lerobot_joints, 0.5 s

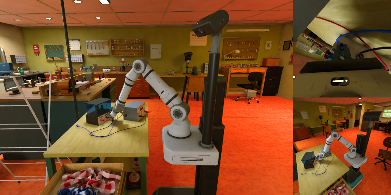R joints 23 39 114 -132 34 111, 613 -334 53, 49 -66 -57, 33 75 -58, 11. Torso joints 490. Base. Camera 224 998 569, 5 -96 -26, -100 -5 -1
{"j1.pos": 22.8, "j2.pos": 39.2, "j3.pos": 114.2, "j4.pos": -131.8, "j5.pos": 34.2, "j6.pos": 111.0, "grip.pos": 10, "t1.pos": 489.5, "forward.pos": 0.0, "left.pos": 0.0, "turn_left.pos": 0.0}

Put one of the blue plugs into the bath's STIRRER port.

{"j1.pos": 22.8, "j2.pos": 39.2, "j3.pos": 114.2, "j4.pos": -131.8, "j5.pos": 34.1, "j6.pos": 111.0, "grip.pos": 25, "t1.pos": 489.7, "forward.pos": -0.1, "left.pos": 0.0, "turn_left.pos": 0.0}
